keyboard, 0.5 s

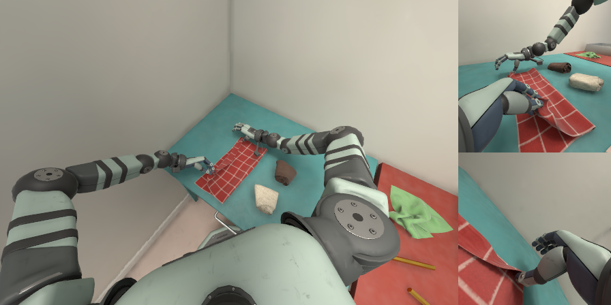R 51 652 516, -47 81 36, -65 -59 47, 60, tips 12 3 105, 18 76 105, 3 76 105, -11 76 102. L -85 614 275, 60 65 -47, -64 5 -76, 0, tips 15 -42 104, 17 -54 105, 3 -43 107, -10 -43 102. Base. Head -20 58. Camera 1490, 0 85 53, 100 0 0

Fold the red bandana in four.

R> d4 f3 x10 thumb 0 3 0 index 0 -7 0 middle 0 -7 0 ring 0 -7 0
